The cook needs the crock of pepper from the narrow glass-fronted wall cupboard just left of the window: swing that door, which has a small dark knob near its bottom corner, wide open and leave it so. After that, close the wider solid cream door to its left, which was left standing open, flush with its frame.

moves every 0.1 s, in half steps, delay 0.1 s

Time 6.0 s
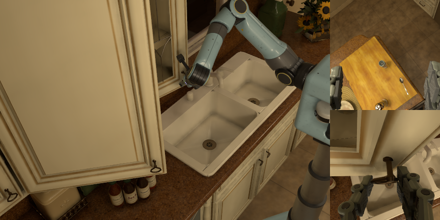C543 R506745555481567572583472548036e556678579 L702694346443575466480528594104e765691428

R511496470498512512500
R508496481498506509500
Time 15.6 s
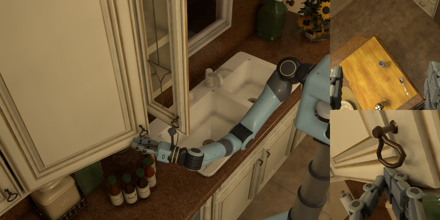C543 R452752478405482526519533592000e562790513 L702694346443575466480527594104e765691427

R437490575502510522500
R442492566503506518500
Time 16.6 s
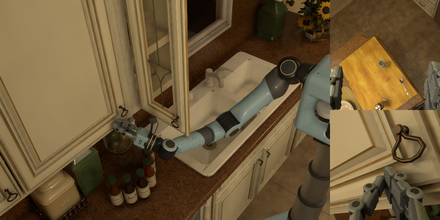C543 R433750499411465531519533592000e549783525 L702694346443575466480527594104e765691427

R506502489500500500540
R513502477500498500540
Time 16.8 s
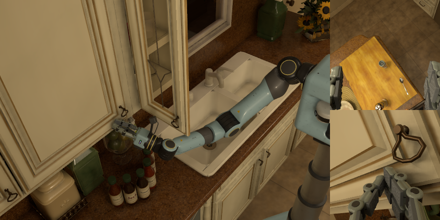C543 R434750498411465531519533592000e549783525 L702694346443575466480527594104e765691427

R520504459500496497540
R523508449499496494540
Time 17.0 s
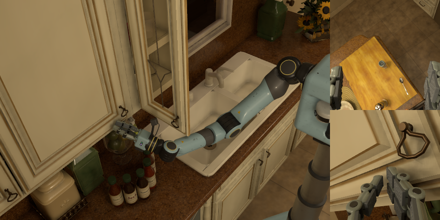C543 R435750496411465530518533592013e549784524 L702694346443575466480528594104e765691427

R525518433499496492540
R526526423500494490540
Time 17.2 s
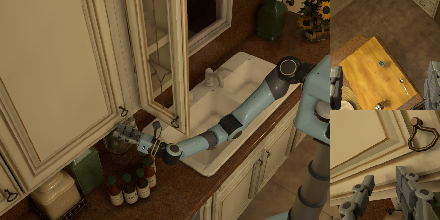C543 R438752488409469528518533593047e552784519 L702694346443575466480528594104e765691427

R526528420500494490540
R525522430499494492540
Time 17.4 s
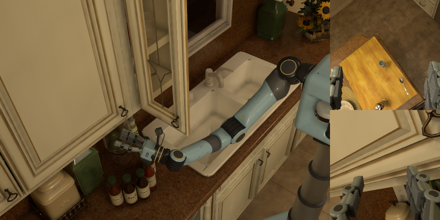C543 R440755482408471527517532593068e553784517 L702694346443575466480527594104e765691428

R517514457499496494529
R508504483
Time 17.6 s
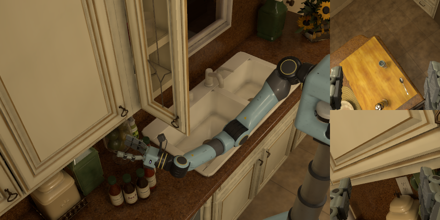C543 R442757475407474525516532593097e555783512 L702694346443575466480527594104e765691427

hold
hold
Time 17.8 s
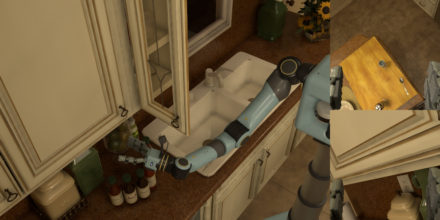C543 R443757474407474525516532593104e556783511 L702694346443575466480527594104e765691427

R499500502
hold
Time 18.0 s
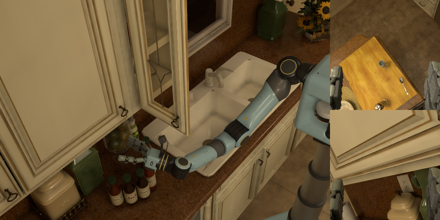C543 R443757474407474525516532593104e556783511 L702694346443575466480527594104e765691427

hold
hold
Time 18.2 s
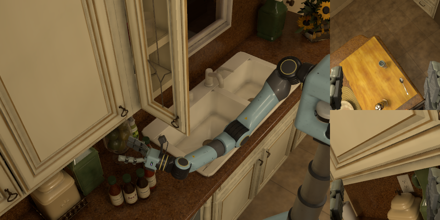C543 R443757474407474525516532593104e556783511 L702694346443575466480527594104e765691427

hold
hold
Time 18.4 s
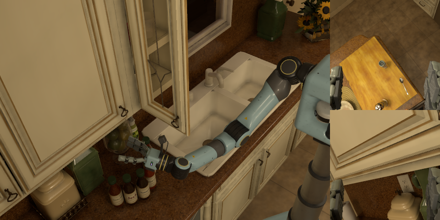C543 R443757474407474525516532593104e556783511 L702694346443575466480527594104e765691427

hold
hold
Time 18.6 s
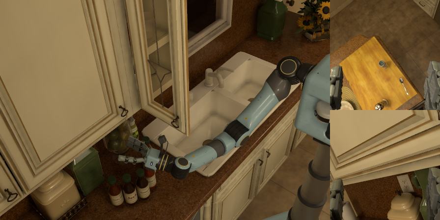C543 R443757474407474525516532593104e556783511 L702694346443575466480527594104e765691427

hold
hold
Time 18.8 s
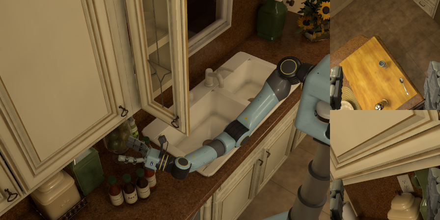C543 R443757474407474525516532593104e556783511 L702694346443575466480527594104e765691427

hold
hold
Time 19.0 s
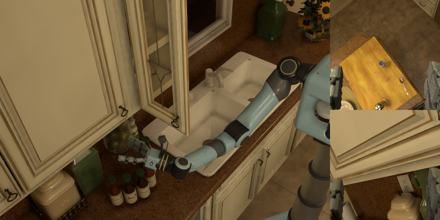C543 R443757474407474525516532593104e556783511 L702694346443575466480527594104e765691427

hold
hold
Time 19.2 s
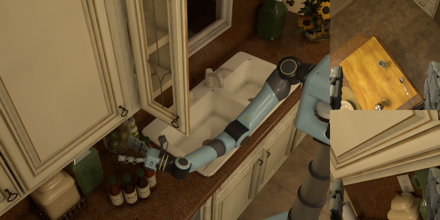C543 R443757474407474525516532593104e556783511 L702694346443575466480527594104e765691427

done
